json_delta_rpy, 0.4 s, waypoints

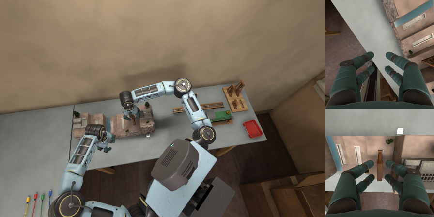R 499 -115 1009, 1 1 -100, -62 -78 -1, 24, tips 19 -20 131, 19 21 131, -19 20 131, -19 -20 131. L 460 105 1046, 0 0 -100, 36 -93 0, 24, tips 19 20 131, 19 -20 131, -19 -20 131, -19 20 131. Base. Camera 67 93 1986, 29 -35 -89, -76 -65 0

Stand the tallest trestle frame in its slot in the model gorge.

{"right": {"position": {"x": 0.0, "y": 0.0, "z": 35.0}, "rotation": {"roll": 0.0, "pitch": 0.2, "yaw": 0.0}, "index": {"index_x": 0.0, "index_y": -0.1, "index_z": -0.1}, "middle": {"middle_x": 0.0, "middle_y": -0.1, "middle_z": -0.1}, "ring": {"ring_x": 0.0, "ring_y": 0.1, "ring_z": -0.1}}, "left": {"position": {"x": -0.9, "y": 0.5, "z": -0.5}, "rotation": {"roll": -0.3, "pitch": 0.2, "yaw": -0.1}, "thumb": {"thumb_x": 0.0, "thumb_y": 0.2, "thumb_z": 0.1}, "index": {"index_x": 0.0, "index_y": 0.4, "index_z": 0.3}, "middle": {"middle_x": 0.0, "middle_y": -0.6, "middle_z": 0.3}, "ring": {"ring_x": 0.0, "ring_y": 0.3, "ring_z": 0.1}}, "base": {"forward": 0.4, "left": 0.4, "turn_left": 0.0}}
